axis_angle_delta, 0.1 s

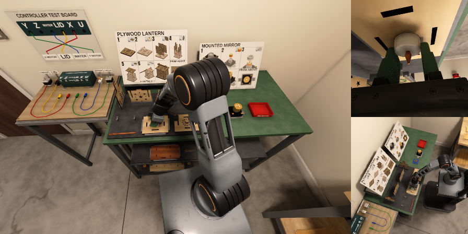R 464 185 53, 6 38 -92, -99 14 -1, 35. Camera 12 152 679, 59 -12 -80, -20 -98 0

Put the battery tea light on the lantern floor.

position: 0.0 0.0 -0.5; gripper: 0.1
